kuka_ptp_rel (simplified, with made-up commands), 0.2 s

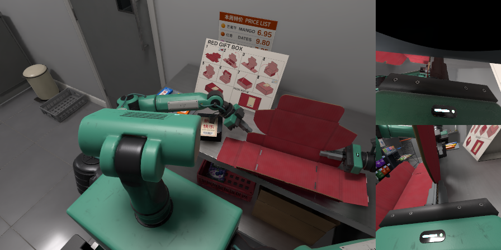R joints 81 50 -102 57 -2 89 -109, 661 -318 68, -15 98 -12, 99 15 -1, 2. L joints 73 33 -77 96 -85 47 -26, 635 -19 59, 15 -76 -64, 98 19 0, 0. Torso joints 607. Base. Camera -64 -190 828, 56 40 -73, 54 -84 -5

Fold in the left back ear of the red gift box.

R: GRIP(0.0)
L: PTP_REL {A1 -0.06, A2 1.26, A3 -2.43, A4 6.58, A5 -10.77, A6 -4.79, A7 14.34}
L: GRIP(0.2)
